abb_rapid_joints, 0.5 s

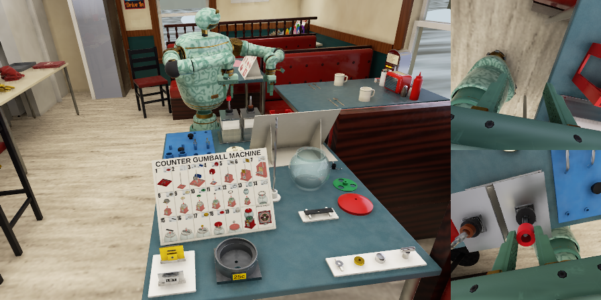R joints 98 31 -84 103 -129 117 62, 473 -115 250, 0 1 -100, -49 -87 0, 26. L joints 74 60 -70 122 118 -117 -20, 413 265 179, 0 0 -100, 87 -49 0, 56. Torso joints 301. Base. Camera 1827 -1095 778, -73 51 -46, 59 81 -4
T_ROB_R: MoveAbsJ [97.9,31.4,-84.0,103.4,-128.5,117.2,62.0], vmax, fine, tool0;
T_ROB_R: g_MoveTo 25.9;
T_ROB_L: MoveAbsJ [74.4,59.8,-70.0,122.2,118.4,-117.3,-20.1], vmax, fine, tool0;
T_ROB_L: g_MoveTo 55.8;
Set_torso [300.6];
Set_base [0.0,0.0,0.0];

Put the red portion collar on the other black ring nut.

T_ROB_R: MoveAbsJ [92.6,31.6,-85.6,103.7,-131.8,112.3,64.1], vmax, fine, tool0;
T_ROB_R: g_MoveTo 15.9;
